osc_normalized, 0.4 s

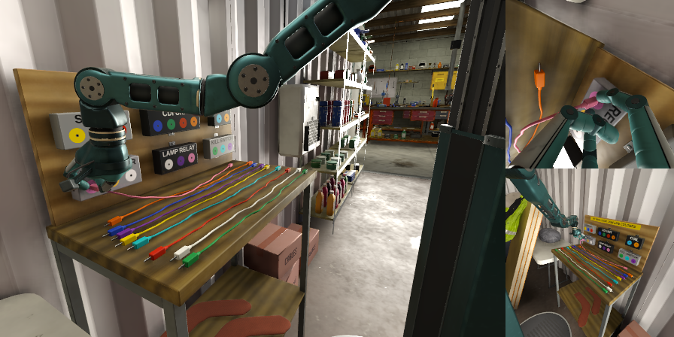R 686 130 80, 66 -29 -69, 63 -28 73, 32, tips 0 29 106, 18 10 150, -20 12 152. Base. Camera 203 560 267, 25 -93 -27, -97 -25 -2

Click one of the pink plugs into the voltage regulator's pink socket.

[-0.267, -0.013, 0.110, 0.001, -0.008, -0.006, 0.46, 0.000, 0.000, 0.000, 0.007, 0.009, -0.020, 0.000, 0.000, 0.000, 0.000, 0.000, 0.000]
